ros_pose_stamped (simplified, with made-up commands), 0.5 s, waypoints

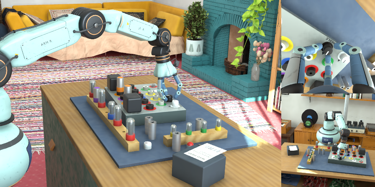R 699 175 84, 17 -10 -98, -2 -100 9, 37, tips 0 -26 146, 23 13 147, -23 13 146. Base. Camera -61 -1370 646, 36 88 -31, 93 -37 1
pose: {position: {x: 0.6994, y: 0.1750, z: 0.0837}, orientation: {x: 0.995, y: -0.005, z: 0.085, w: 0.048}}
gripper: {position: 0.0366}
thumb: {thumb_x: 0.0000, thumb_y: -0.0261, thumb_z: 0.1462}
index: {index_x: 0.0229, index_y: 0.0132, index_z: 0.1469}
middle: {middle_x: -0.0230, middle_y: 0.0130, middle_z: 0.1464}
base: {forward: 0.0000, left: 0.0000, turn_left: 0.000}

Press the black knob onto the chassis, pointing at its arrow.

pose: {position: {x: 0.7009, y: 0.1755, z: 0.1001}, orientation: {x: 0.997, y: -0.005, z: 0.063, w: 0.037}}
gripper: {position: 0.0365}
thumb: {thumb_x: 0.0000, thumb_y: -0.0267, thumb_z: 0.1462}
index: {index_x: 0.0223, index_y: 0.0131, index_z: 0.1469}
middle: {middle_x: -0.0233, middle_y: 0.0131, middle_z: 0.1465}
base: {forward: -0.0001, left: 0.0002, turn_left: 0.000}
